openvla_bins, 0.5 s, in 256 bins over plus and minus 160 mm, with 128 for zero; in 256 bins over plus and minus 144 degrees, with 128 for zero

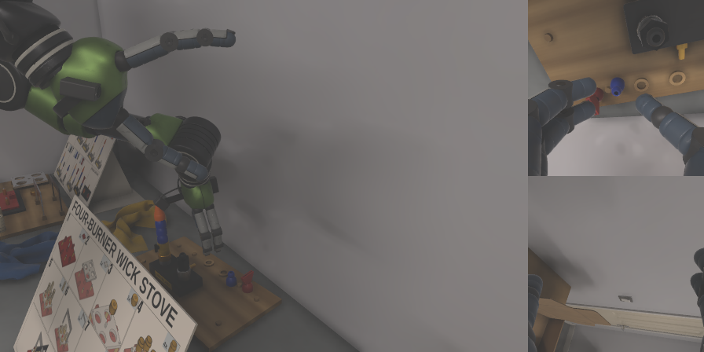R -61 -73 426, 97 18 18, 23 -91 -34, 126, tips 0 -75 146, 12 74 147, -12 74 147. L -116 135 823, 14 93 35, -40 -27 87, 34, tips 0 26 146, 12 -25 146, -12 -25 147. Base. Camera 562, 0 -93 -37

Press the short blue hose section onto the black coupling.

128 128 128 128 128 128 255 128 128 128 128 128 128 128 128 128 140 146 134 131 160 146 69 128 128 128 128 128 128 128 128 128 128 128 128
